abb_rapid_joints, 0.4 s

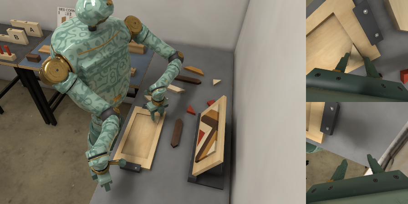R joints 45 -21 48 104 71 149 -1, 426 -363 95, -1 -1 -100, 89 -45 -1, 60. L joints 54 31 -78 115 94 -116 -84, 346 103 40, -1 0 -100, 36 93 0, 47. Torso joints 393. Base. Camera 867 -592 1063, -43 54 -72, 78 62 0
T_ROB_R: MoveAbsJ [45.0,-21.5,48.1,104.2,71.4,149.3,-0.5], vmax, fine, tool0;
T_ROB_R: g_MoveTo 60.3;
T_ROB_L: MoveAbsJ [53.6,31.3,-77.7,114.6,93.7,-116.4,-84.1], vmax, fine, tool0;
T_ROB_L: g_MoveTo 47.0;
Set_torso [393.2];
Set_base [0.0,0.0,0.0];

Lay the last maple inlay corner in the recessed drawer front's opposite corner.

T_ROB_L: MoveAbsJ [57.5,33.3,-77.9,117.8,99.1,-118.3,-76.7], vmax, fine, tool0;
T_ROB_L: g_MoveTo 48.8;
Set_base [0.1,0.2,0.0];
